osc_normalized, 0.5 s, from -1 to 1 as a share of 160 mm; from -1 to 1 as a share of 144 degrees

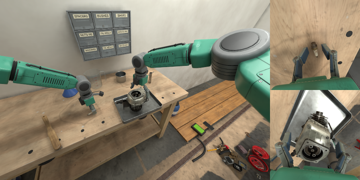R 598 -25 1010, 0 0 -100, -66 -75 0, 116. L 534 287 907, -1 0 -100, -78 -62 1, 42. Base. Head 0 40. Camera 126 8 1430, 76 0 -65, 0 -100 1

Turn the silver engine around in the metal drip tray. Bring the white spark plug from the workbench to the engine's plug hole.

[0.003, 0.003, -0.149, 0.000, 0.000, 0.000, -1.00, 0.002, 0.000, -0.086, 0.000, 0.000, 0.000, 0.28, 0.000, 0.000, 0.000, 0.000, 0.000]
